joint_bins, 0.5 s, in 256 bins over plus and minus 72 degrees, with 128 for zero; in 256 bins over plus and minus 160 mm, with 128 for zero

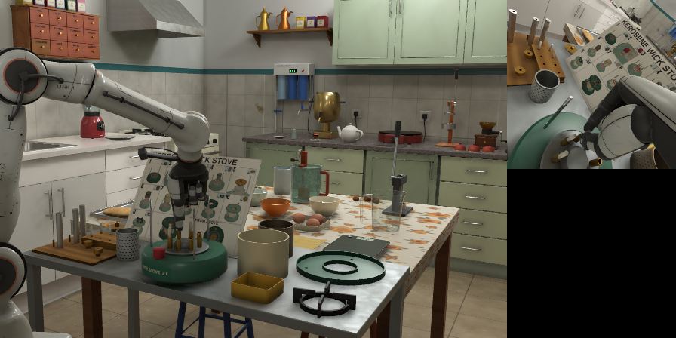R joints 44 4 108 25 63 -98, 524 -260 123, 3 1 -100, 96 27 3, 0, tips 22 54 177, 23 77 178, 9 64 89, -14 61 79, -31 60 72. Torso joints 359. Base. Camera -844 -562 483, 99 8 -15, 8 -100 1

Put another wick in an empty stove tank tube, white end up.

124 125 125 124 130 136 4 127 119 129 127 137 129 128 128 128 128 127 129 128 128 129 128 128 128 128
